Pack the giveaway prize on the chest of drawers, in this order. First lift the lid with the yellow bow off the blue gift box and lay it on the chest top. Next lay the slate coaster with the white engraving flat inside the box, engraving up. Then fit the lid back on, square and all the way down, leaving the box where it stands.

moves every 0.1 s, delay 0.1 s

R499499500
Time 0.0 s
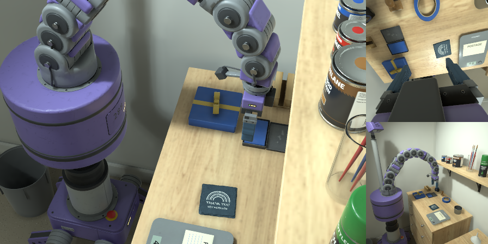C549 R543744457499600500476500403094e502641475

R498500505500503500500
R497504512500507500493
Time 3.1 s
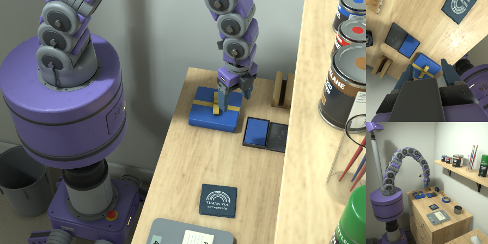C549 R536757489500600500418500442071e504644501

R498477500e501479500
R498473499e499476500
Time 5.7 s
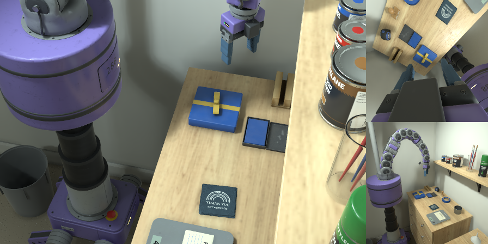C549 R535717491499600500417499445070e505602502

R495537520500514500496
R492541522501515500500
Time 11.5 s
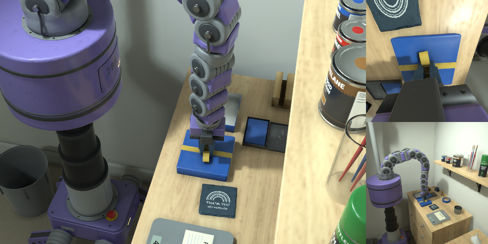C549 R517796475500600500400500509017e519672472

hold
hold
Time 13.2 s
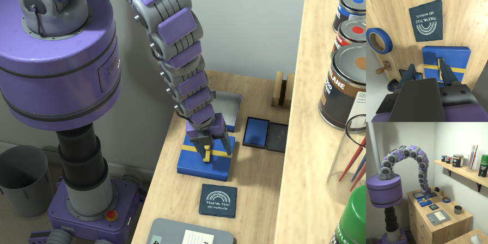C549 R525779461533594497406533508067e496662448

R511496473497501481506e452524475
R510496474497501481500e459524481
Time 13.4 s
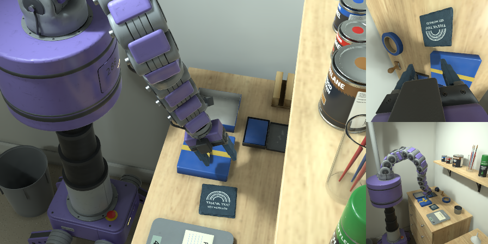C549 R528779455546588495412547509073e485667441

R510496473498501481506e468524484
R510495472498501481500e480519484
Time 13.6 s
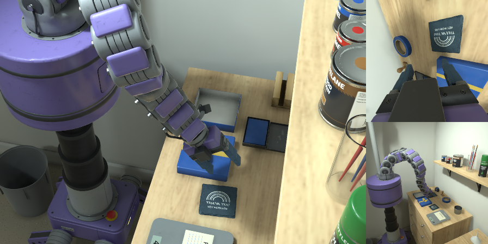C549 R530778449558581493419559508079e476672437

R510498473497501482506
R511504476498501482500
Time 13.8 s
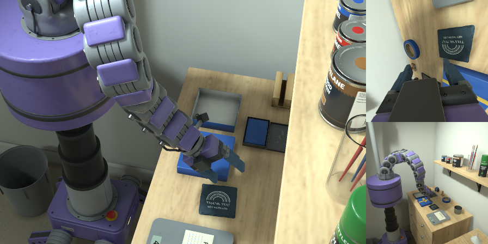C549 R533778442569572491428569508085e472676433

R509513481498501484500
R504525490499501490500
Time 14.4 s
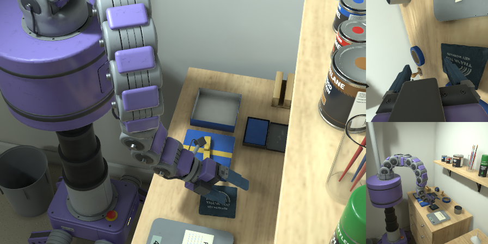C549 R536788435581557490443582508087e477693432

R500499501
hold
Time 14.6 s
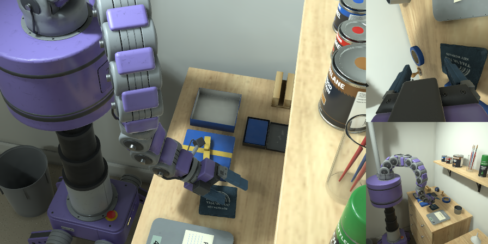C549 R536788435582557490444582507087e477694432

hold
hold
hold
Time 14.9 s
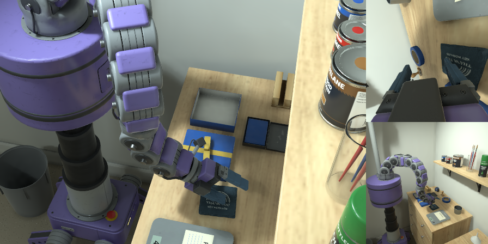C549 R536788435582557490443582507087e478694432

R499498502
hold
hold
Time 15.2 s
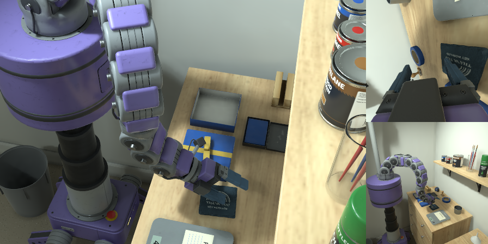C549 R536788435582557490443582507087e478694432

hold
R500501501
R500507501
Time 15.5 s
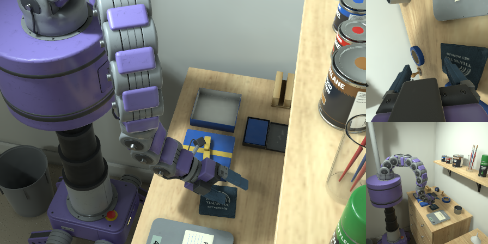C549 R536788435582557490443582507087e477694432

R499509502
R499507502
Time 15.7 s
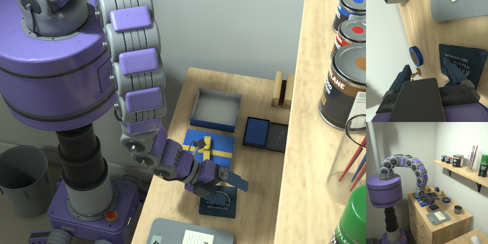C549 R536791435582557490443582507087e479695432

R495505501500501500503
R488504501500501501503
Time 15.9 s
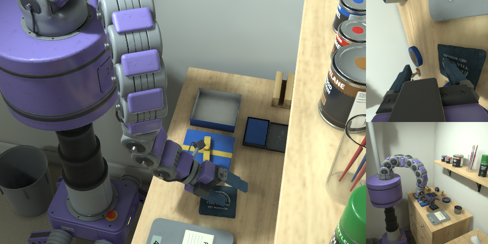C549 R536791435582556490444583507085e479697433

R477504502
R469503503
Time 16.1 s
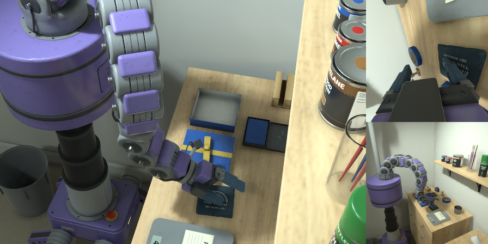C549 R533791436582557489444582507086e477697432

R464503504
R461503504
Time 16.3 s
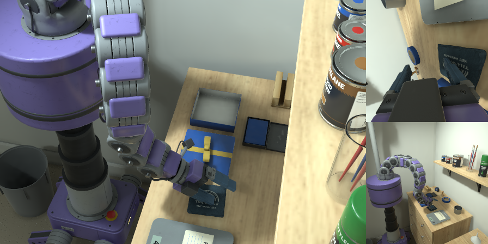C549 R527791436582557489444583508086e471697430

R461503504
R461503504
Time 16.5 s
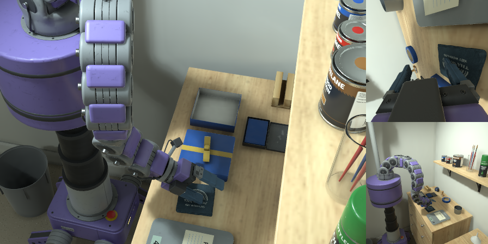C549 R519791437582556489444583508086e462698427

R460503505
R460503505
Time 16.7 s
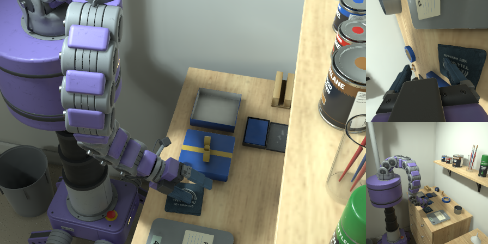C549 R513791437582556489444583508086e452700425

R461503504
R462503504
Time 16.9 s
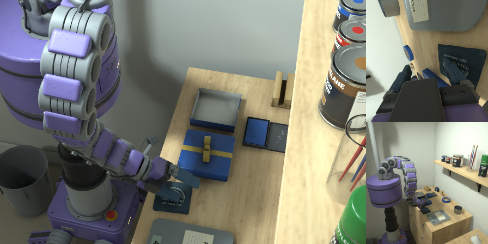C549 R503791438582556489444583508086e441701424

R466502504
R473502503
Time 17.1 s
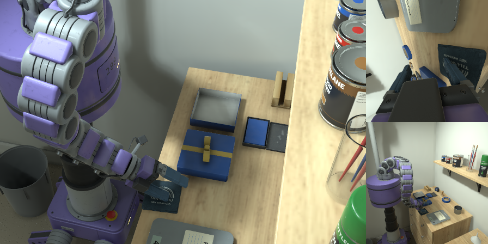C549 R496790439582556489445583508086e431702424

R483502502
R493502501
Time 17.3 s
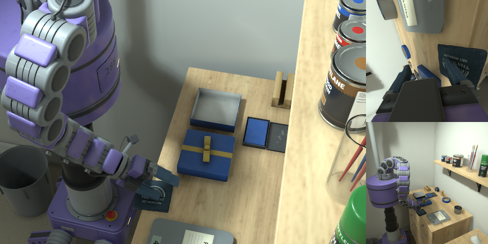C549 R491791439582556489444583508087e424702424

hold
hold
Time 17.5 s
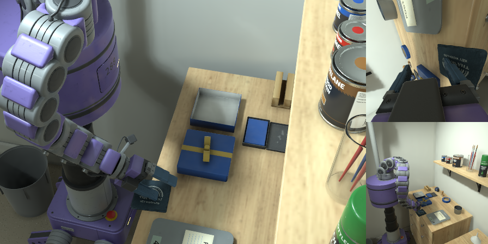C549 R490791440582556489444583508086e422702424

R499493500500499501464
R496487501e484491497
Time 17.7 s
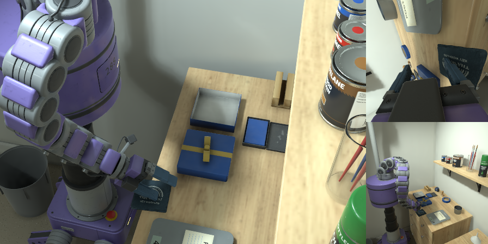C549 R490790440582557489444582508088e422702424

R481489506500501501500e466497501
R465495511e450506506
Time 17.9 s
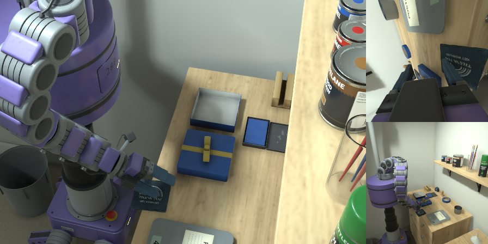C549 R489788440581557490443582507071e418700424

R458501512e446510510
R458507512500500500500e452512511
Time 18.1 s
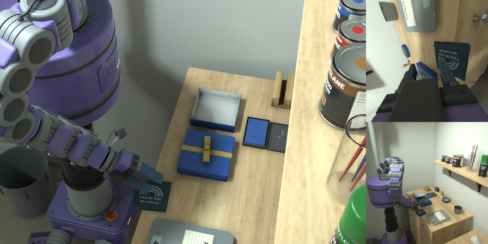C549 R480787442581557488443582508053e407701426

R463516510
R470524506
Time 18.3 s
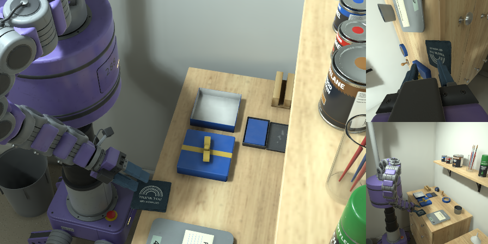C549 R472789444581557488443582508050e396704429

R484532504
R497532503
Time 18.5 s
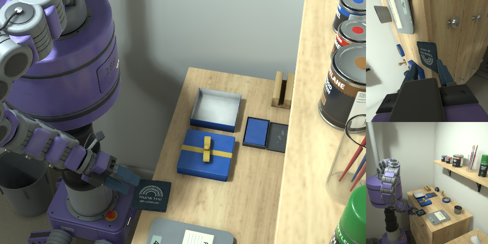C549 R466796445581557488444582508050e393708429

R503522500
R503508501
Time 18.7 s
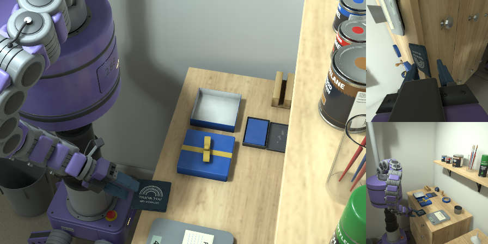C549 R466803445581557489444582508050e398714427

R501501501
hold
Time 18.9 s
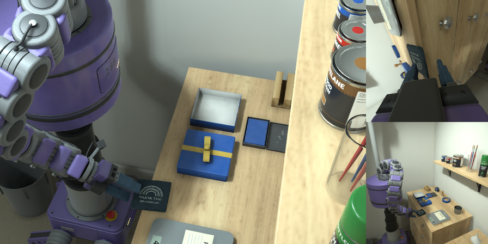C549 R467804445581557489443582508050e401716426

hold
hold
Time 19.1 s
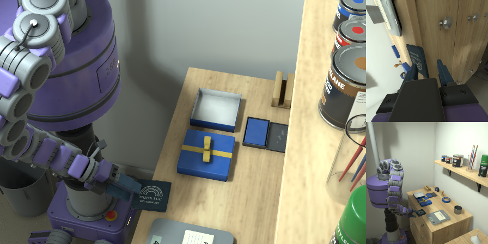C549 R467804445581557488443582508050e401716426

R506499500
R514498499500501500500
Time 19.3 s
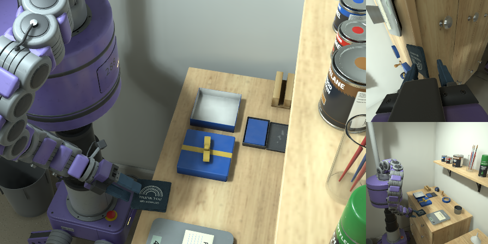C549 R467804445581558488443582508050e401716426

R518497499
R517496499
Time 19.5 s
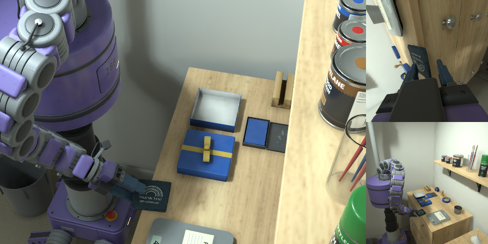C549 R471804444581558488443582509050e405716426

R511491499
R504486500499500499494
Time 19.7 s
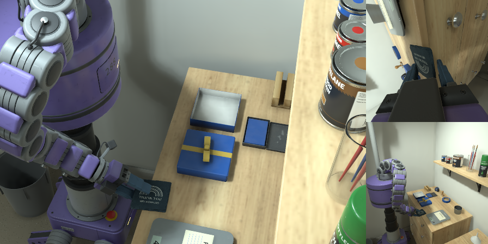C549 R475803444581558488443582509050e410716425

R501482501
R501480501500500500493
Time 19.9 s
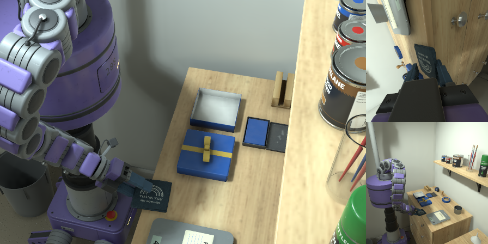C549 R475799444581557487443582509044e409714425

R502480500
R504480500
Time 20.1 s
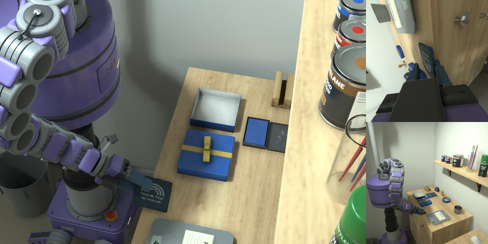C549 R476795444581558487443582509040e406710425

R502487501
hold
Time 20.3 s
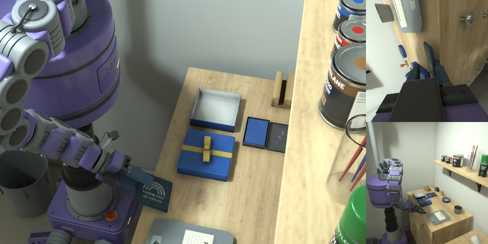C549 R477791444581558487443582509040e404707426

hold
R500499501500500500460
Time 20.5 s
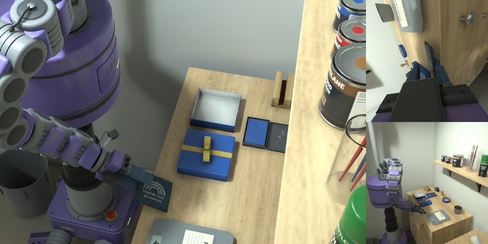C549 R477791444581558487443582509040e403706426

hold
hold
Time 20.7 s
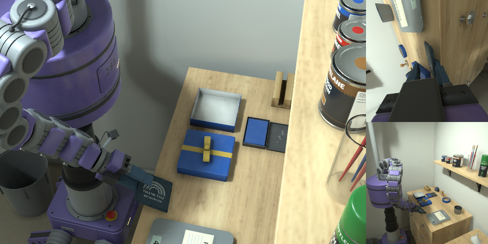C549 R477791444581558487443582509035e403706426

hold
hold
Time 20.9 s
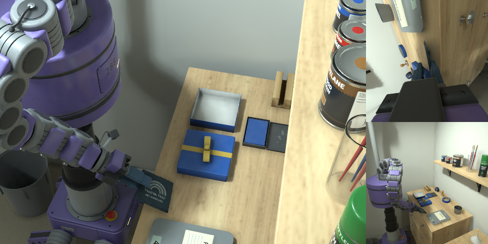C549 R477791444581558487443582509017e403706426

hold
hold
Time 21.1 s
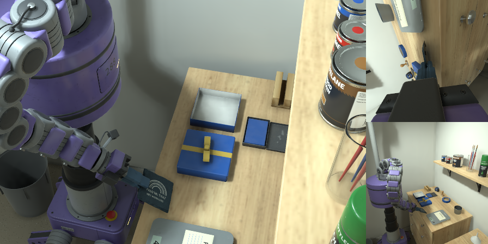C549 R477791444581558487443582509005e403706426

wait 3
R499499501500500500500
R500497501
